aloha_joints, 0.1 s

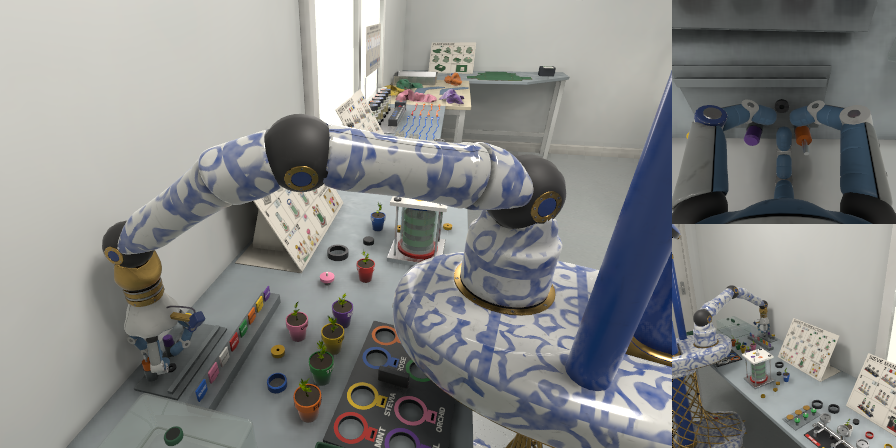R joints -40 69 -25 61 29 56 -59, 591 284 33, -1 0 -100, 31 95 0, 17, tips 0 -18 131, 14 8 130, -13 8 131. Torso joints 592. Base. Camera 60 607 602, 40 -78 -48, -89 -45 -2
[-0.704, 1.207, -0.439, 1.062, 0.508, 0.973, -1.025, 0.12, 0.000, -0.018, 0.131, 0.014, 0.008, 0.130, -0.013, 0.008, 0.131, 0.592, 0.000, 0.000, 0.000]

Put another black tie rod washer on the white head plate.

[-0.702, 1.209, -0.436, 1.065, 0.509, 0.964, -1.031, 0.16, 0.000, -0.020, 0.132, 0.017, 0.010, 0.132, -0.017, 0.010, 0.132, 0.592, 0.000, 0.000, 0.000]
